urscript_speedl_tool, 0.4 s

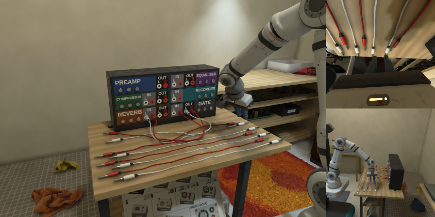R 344 349 844, 43 85 31, -57 -2 82, 21. Base. Camera 422, 0 35 94, 100 1 0

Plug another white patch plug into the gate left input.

speedl(in_tool([-0.015, -0.052, 0.077, 0.44, 0.01, 0.71]), a=5)
rq_move(206)
set_base([0.000, 0.000, 0.000])
